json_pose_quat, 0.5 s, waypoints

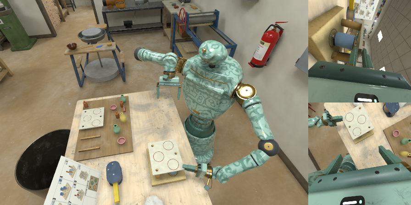R 412 -83 1162, 33 26 -91, 61 -79 0, 110. L 572 189 873, 52 -85 0, 2 1 100, 16. Base. Camera 961 347 1828, -49 -49 -72, -69 72 -3
{"right": {"position": [0.412, -0.083, 1.162], "rotation": [0.070, -0.924, -0.317, -0.203], "gripper": 0.110}, "left": {"position": [0.572, 0.189, 0.873], "rotation": [0.683, 0.678, 0.198, 0.184], "gripper": 0.016}, "base": [0.000, 0.000, 0.000]}

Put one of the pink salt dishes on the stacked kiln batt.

{"left": {"position": [0.556, 0.216, 0.872], "rotation": [0.684, 0.678, 0.196, 0.183]}}
